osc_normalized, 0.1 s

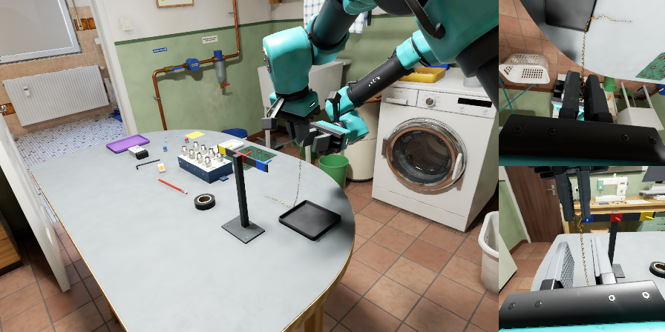R 653 -73 202, -7 99 14, 99 5 13, 26. L 645 -22 244, 8 -27 -96, 100 7 7, 10. Camera 176 488 512, 71 -54 -45, -64 -77 -9

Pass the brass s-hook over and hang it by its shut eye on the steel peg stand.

[0.000, 0.003, 0.001, 0.000, 0.000, 0.000, 0.44, 0.000, 0.000, 0.000, 0.000, 0.000, 0.000, 0.83]
